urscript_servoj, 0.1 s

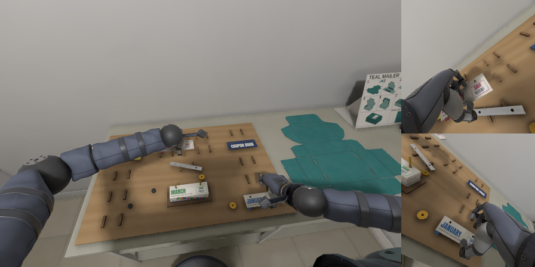R joints 17 79 -65 136 6 -57 82, 347 -284 943, 0 0 -100, 100 0 0, 37, tips 15 11 113, 15 82 114, 6 43 74, -10 40 66, -22 39 59. L joints 65 20 -87 90 30 -74 78, 586 21 976, 1 0 -100, -100 0 -1, 25, tips 16 -19 106, 16 -75 107, 6 -43 70, -10 -41 62, -21 -40 56. Torso joints 839. Base. Camera 129 -11 1550, 67 -9 -73, -13 -99 0
servoj([0.3014, 1.3781, -1.1341, 2.3811, 0.1028, -0.9927, 1.4343]) # right
rq_move(158) # right
set_thumb([0.015, 0.011, 0.113]) # right
set_index([0.015, 0.082, 0.114]) # right
set_middle([0.006, 0.043, 0.074]) # right
set_ring([-0.010, 0.040, 0.066]) # right
set_little([-0.022, 0.039, 0.059]) # right
servoj([1.1384, 0.3485, -1.5157, 1.5643, 0.5261, -1.2879, 1.3526]) # left
rq_move(189) # left
set_thumb([0.016, -0.019, 0.106]) # left
set_index([0.016, -0.075, 0.107]) # left
set_middle([0.006, -0.043, 0.070]) # left
set_ring([-0.010, -0.041, 0.062]) # left
set_little([-0.021, -0.040, 0.056]) # left
set_torso([0.839])
set_base([0.000, 0.000, 0.0000])

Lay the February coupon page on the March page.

servoj([0.3005, 1.3771, -1.1347, 2.3794, 0.1007, -0.9920, 1.4351]) # right
rq_move(157) # right
set_middle([0.006, 0.043, 0.073]) # right
set_ring([-0.010, 0.041, 0.066]) # right
set_little([-0.021, 0.039, 0.059]) # right
servoj([1.1048, 0.3323, -1.5442, 1.6975, 0.4746, -1.4032, 1.4585]) # left
rq_move(192) # left
set_thumb([0.016, -0.020, 0.107]) # left
set_index([0.016, -0.073, 0.108]) # left
set_torso([0.840])
set_base([0.000, 0.000, 0.0003])
